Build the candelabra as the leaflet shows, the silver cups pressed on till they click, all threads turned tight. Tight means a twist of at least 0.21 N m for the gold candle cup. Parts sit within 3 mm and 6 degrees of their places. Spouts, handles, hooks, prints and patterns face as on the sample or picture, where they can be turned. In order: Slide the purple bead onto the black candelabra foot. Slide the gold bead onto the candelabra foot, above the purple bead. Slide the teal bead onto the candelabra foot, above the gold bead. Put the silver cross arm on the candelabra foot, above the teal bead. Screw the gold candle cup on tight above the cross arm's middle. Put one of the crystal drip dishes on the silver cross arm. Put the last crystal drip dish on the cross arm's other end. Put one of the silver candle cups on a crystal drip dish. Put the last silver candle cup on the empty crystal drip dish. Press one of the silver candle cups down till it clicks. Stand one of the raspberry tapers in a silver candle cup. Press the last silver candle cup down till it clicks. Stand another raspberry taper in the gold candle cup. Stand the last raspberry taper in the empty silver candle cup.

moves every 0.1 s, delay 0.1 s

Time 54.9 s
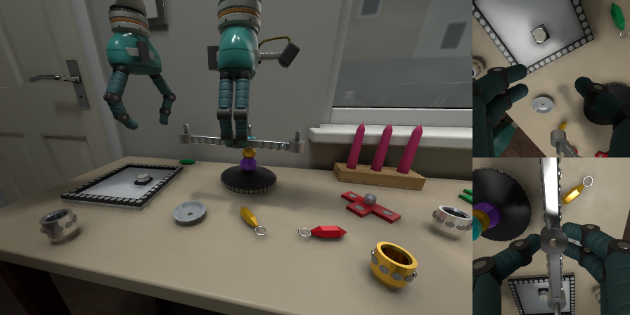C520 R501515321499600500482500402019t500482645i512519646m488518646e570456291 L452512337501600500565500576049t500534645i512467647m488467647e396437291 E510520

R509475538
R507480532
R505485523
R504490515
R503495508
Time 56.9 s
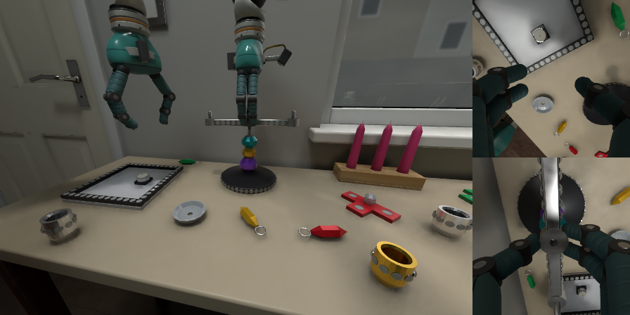C520 R506512346502600498482498402019t500483645i512519646m488518646e556458292 L452512336501600500565500576049t500534645i512467647m488467647e396436291 E510520

hold
hold
R500506500
R500513500
R500515501
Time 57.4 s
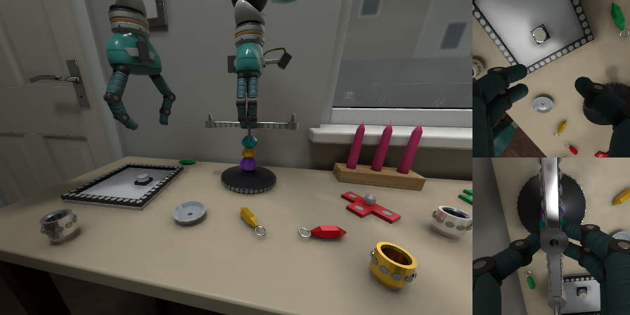C520 R507514346502600498482498402019t500482645i512519646m488518646e556458292 L452513336501600500565500576049t500534645i512467647m488467647e396436291 E510520

R500512501t500514495i500487496m500488496
Rt500505499i500495499m500496499
Rt500499500i500501500m500501500
Rt500498500i500502500m500502500
Rt500497500i500503500m500503500
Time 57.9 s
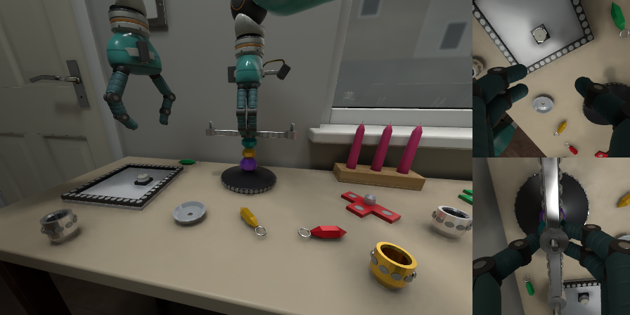C520 R507518346502600498482498402022t500481645i512521647m488520647e557461293 L452513336501600500565500576049t500534645i512467647m488467647e396436291 E510520

Rt500496500i500503500m500503500
Rt500494500i500505500m500505500
hold
Ri500502500
R500499500t500496500i500503500m500503500 L501500499
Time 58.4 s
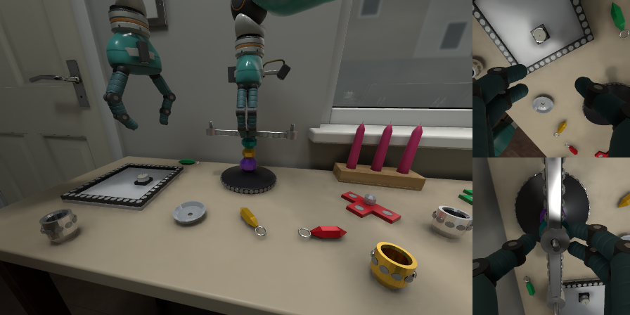C520 R507518346502600498482499402034t500475645i512526647m488525647e557461293 L452513336501600500565500576049t500534645i512467647m488467647e396436291 E510520

R501494500500500501500t500495501i500503500m500504500 L507499495
R504488499500500503500 L516498490
R517486497501502507500t500497500 L529500483
R532488494503504510500 L539503478
R545490492504505514500e572499486 L545506474
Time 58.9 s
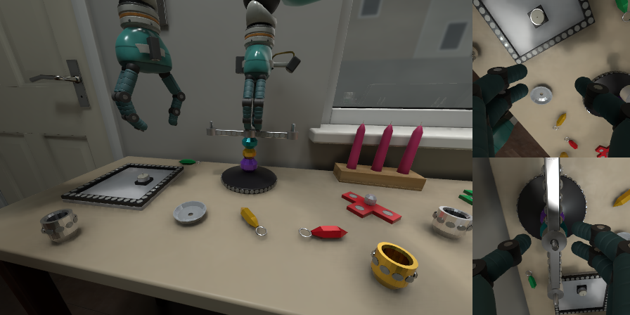C520 R511514345495600499480498402043t500470646i512529647m488529647e563460292 L461513331501600500565500576049t500534645i512467647m488467647e399435292 E510520

R550490491504505517500e576501477 L546508472e531493514
R553490490504505518500 L545509472e536493514
R553491489505505517500 L545509472
R554494489505505517500 L545510472
R552493490505505516500 L546509473500500500500
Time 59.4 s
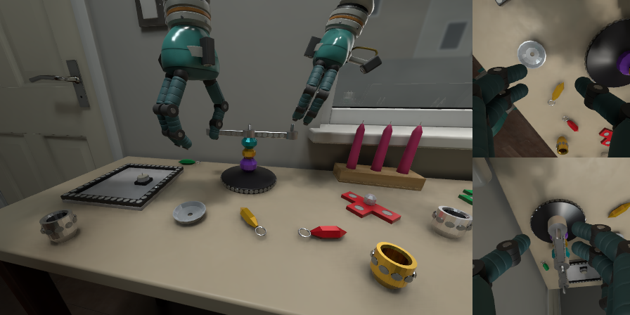C520 R537508340466594510471500404043t500469645i512529647m488530647e601462279 L485517317500600500565500576049t500534645i512467647m488467647e416432300 E510520

R546495492504504514500 L546509473
R537496493504504512500e530504466 L546510472e548499506
R526497495503503509500 L545510472e549499503
R517498497502502505500 L545510473e549502501
R508499499 L545510473e548505499
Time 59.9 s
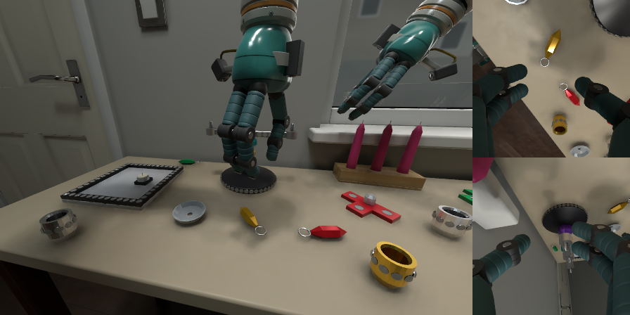C520 R557506337448583520465500406043t500469645i512529647m488530647e622466260 L510522302500600500565500576049t500534645i512467647m488467647e440431304 E510520

R502500500500500501500 L545510473e549507496
L545510473e548508493
R500500500 L544510474
L538509477
L531507480
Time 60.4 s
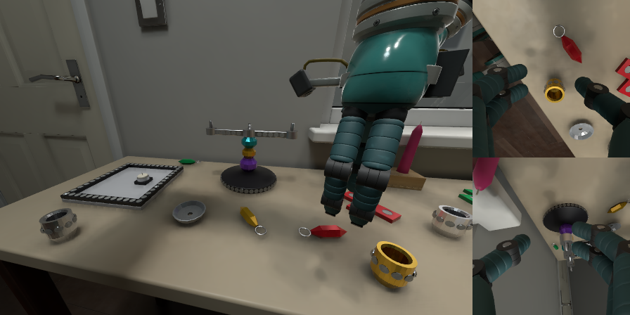C520 R558505337447582520464500407043t500469645i512529647m488530647e623466258 L534528288500600500565500576049t500534645i512467647m488467647e467435302 E510520

R500500500 L522505486501500500500
L515503491
L508501496
hold
hold
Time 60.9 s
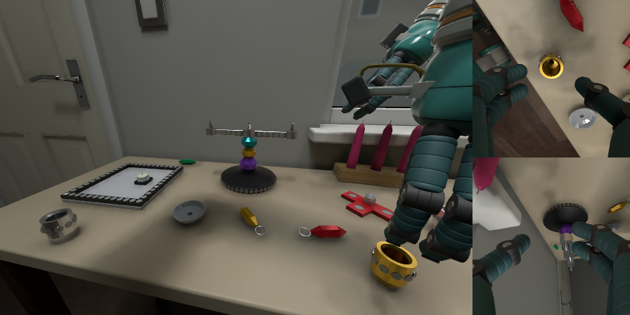C520 R558505337447582520464500407043t500469645i512529647m488530647e623466258 L543530282499600501565500576049t500534645i512467647m488467647e478438298 E510520

L500508501t500496500i500504500m500505500
L500518501i500505500
L500525500499500500500t500495500i500505500m500506500
L500528500t500495500i500505500m500506500
L500523500t500495500i500505500m500506500
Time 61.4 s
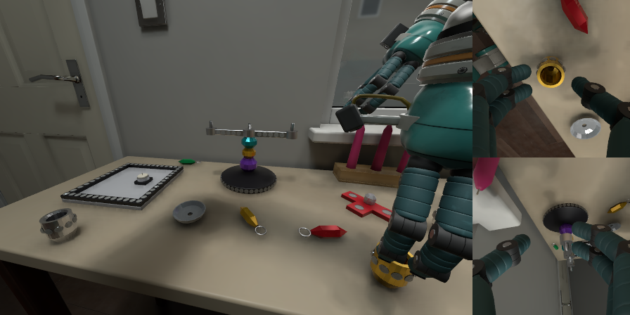C520 R558505337447582520464500407043t500469645i512529647m488530647e623466258 L543537282499600500565500576040t500530645i512472647m488473647e480442298 E510520

L500516500t500495500i500505500m500506500
Lt500496500i500505500m500506500
L500502500t500496500i500505500m500506500
Lt500501500i500505500m500502500
Lt500501500i500505500m500500499
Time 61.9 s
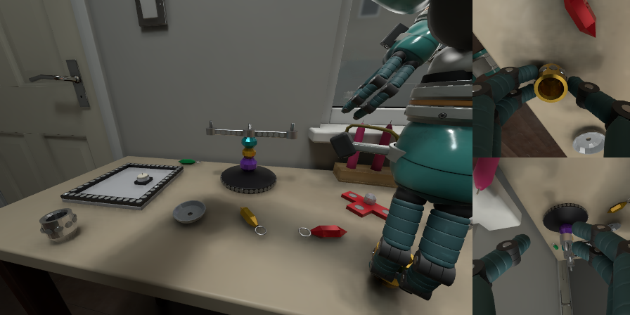C520 R558505337447582520464500407043t500469645i512529647m488530647e623466258 L543543283500600500565500576028t500524646i512479647m488480647e482447299 E510520

Li500505500
Lt500494499i500502499m500505499
L500499500t500488497i500506498m500510498
L499492501500496500500i500505498m500509498
L498483504500491500500t500488496i500507497m500510497
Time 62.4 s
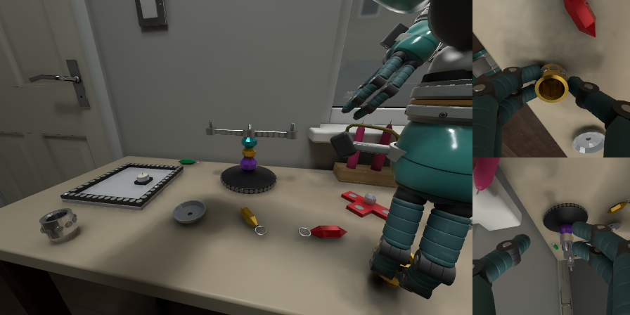C520 R558505337447582520464500407043t500469645i512529647m488530647e623466258 L543543282500600500564500577025t500524645i512482647m488481647e481447299 E510520

L494475512500482500500t500486495i500509497m500512496
L489471520500473500500t500485495i500510497m500513496e484476500
L485471527500467500500t500486495m500513495
L483473530500465500500t500484494i500511496m500515495
L482476532500465500500t500482493i500512495m500517494
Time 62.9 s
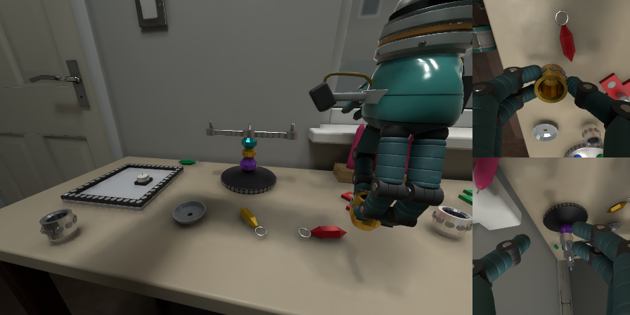C520 R558506336447582520464500407043t500469645i512529647m488530647e623466258 L538529292500600500525500597024t500523645i512482646m488481647e474437299 E510520

L481477534500466501500t500480492i500514495m500518493
L481478534500466501500t500482493i500512496m500516494
L481480534500466500500t500486495i500508497m500513495
L481480535500465500500
L481480535500465500500
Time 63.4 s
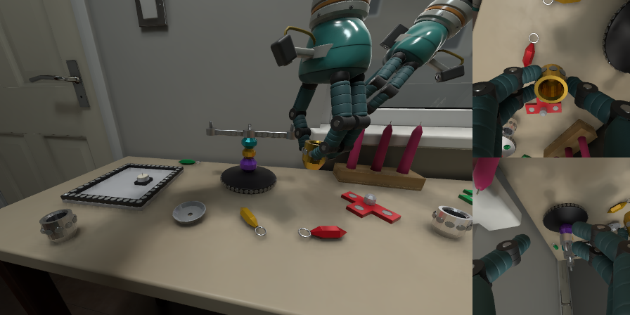C520 R558506336447582520464500407043t500469645i512529647m488530647e623466258 L528517310500600500462500592024t500523645i512482646m488481647e462429300 E510520

L481481534500466500500i500509497
L480481535500466501500
L480481535500466501500
L480481535500466500500
L480482535501466500500
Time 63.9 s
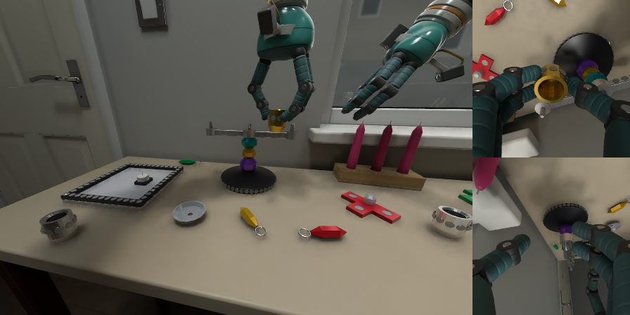C520 R558506336447582520464500407043t500469645i512529647m488530647e623466258 L517507328500600500414500551024t500523645i512482646m488481647e453425300 E510520

L481482535501467500500
L483484530500470501500e500497498
L486487525500475501500e502499499
L491491518500482500500e500501500
L493494512500489500500
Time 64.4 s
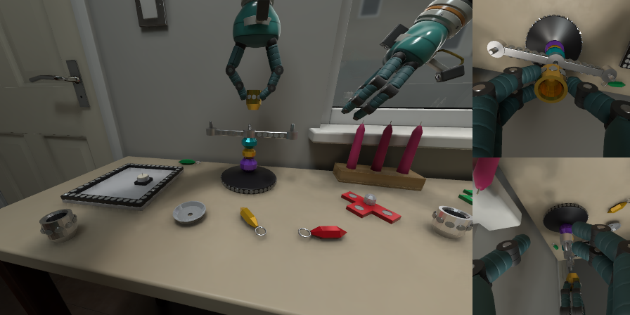C520 R558506337447582520464500407043t500469645i512529647m488530647e623466258 L508499344500600500400500499024t500523645i512482646m488481647e451424299 E510520

L496497506501495500500
hold
hold
L501500500500500500500
hold
L500501500
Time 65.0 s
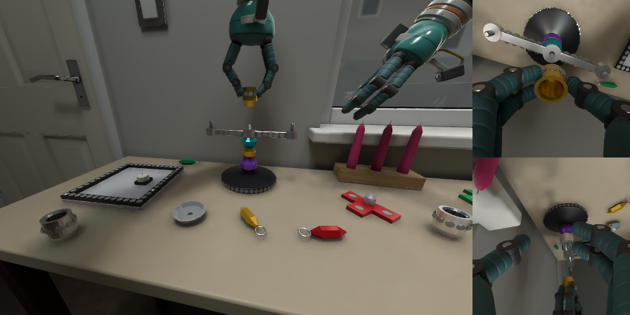C520 R558505337447582520464500407043t500469645i512529647m488530647e623466258 L507498346500600500400500492024t500523645i512482646m488481647e451424300 E510520

L500504498
L500509497
L500514496501500499500
L500516496502500499500
L500514496
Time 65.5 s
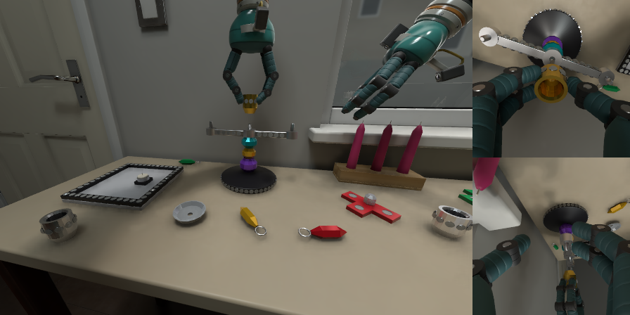C520 R558506337447582520464500407043t500469645i512529647m488530647e623466258 L507502345501600501400501492024t500523645i512482646m488481647e450424300 E510520

L500511496
L500508498
L500506500
L500506500
L500506500
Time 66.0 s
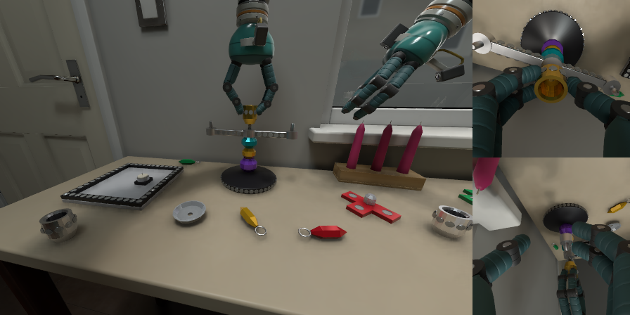C520 R558506337447582520464500407043t500469645i512529647m488530647e623466258 L507507344501600502400501492024t500523645i512482646m488481647e450425300 E510520

L500506500
L500505500
hold
Lt500484494i500510497m500515494
Lt500482493i500511496m500517493
Lt500480492i500513495m500518493
L500501501500503500500
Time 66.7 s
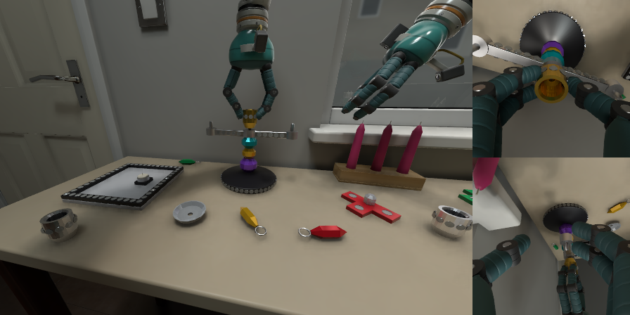C520 R558506337447582520464500407043t500469645i512529647m488530647e623466258 L507509344501600502400501492024t500523645i512483646m488482646e450426301 E510520

L500502501500518500500
L500502501500535500500
L500502501500548500500
L500502501500554500500
L500502501500556499500e493510506
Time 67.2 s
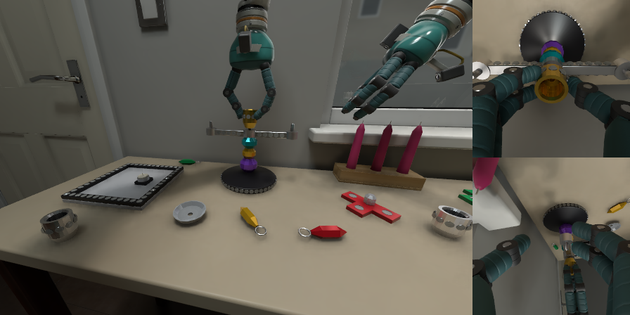C520 R558505337447582520464500407043t500469645i512529647m488530647e623466258 L507509344502600501407501536023t500523645i512483646m488482646e448429303 E510520

L500502501500557499500
L500502501500557500500
L500502501500557500500
L501502501500557500500
L501502501500557500500
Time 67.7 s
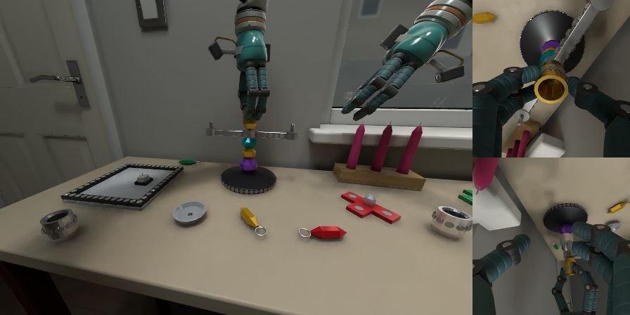C520 R558506336447582520464500407043t500469645i512529647m488530647e623466258 L507509344502600499482501598023t500523645i512483646m488482646e444435306 E510520

L501502501500557500500
L500502500500557500500e501509504
L501502500500557500500
L501502500500557500500
L501502500500557500500
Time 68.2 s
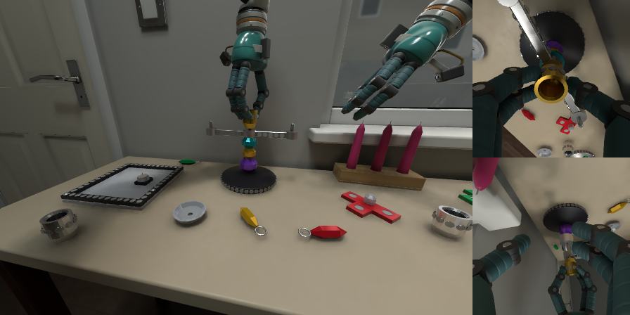C520 R558506337447582520464500407043t500469645i512529647m488530647e623466258 L507509344500600498575501566023t500522645i512482646m488482646e443440308 E510520

L501502500500557500500
L500502500499557500500e500507502
L500502500499557500500
L500502500500557500500
L500502500500557500500
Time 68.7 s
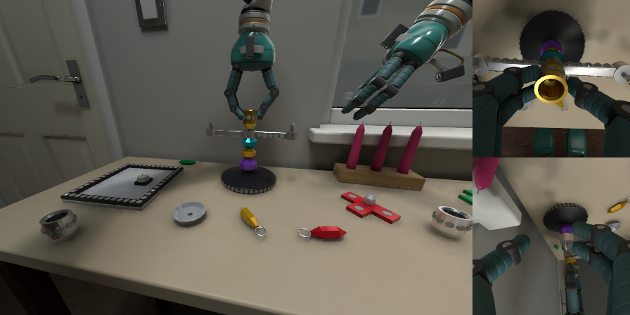C520 R558506336447582520464500407043t500469645i512529647m488530647e623466258 L507510344498600498595502469023t500522645i512483646m488482646e443444309 E510520

L500502500500557500500e498504501
L500502500500557500500
L500502500500557500500
L499502500499557500500
L499502500499557500500
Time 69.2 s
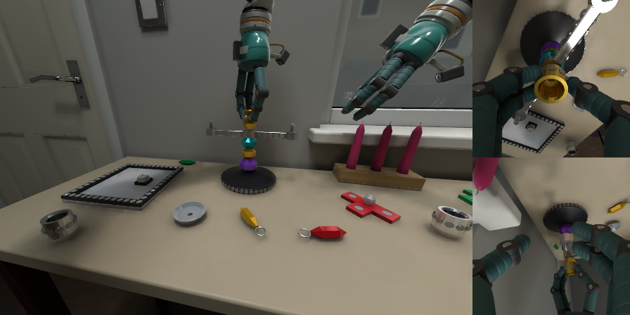C520 R558506336447582520464500407043t500469645i512529647m488530647e623466258 L507510344497600501522502403023t500522645i512483646m488482646e442447310 E510520

L499502500500556500500e496503501
L499502500500552500500
L499502500500545500500
L500502501500528500500
hold
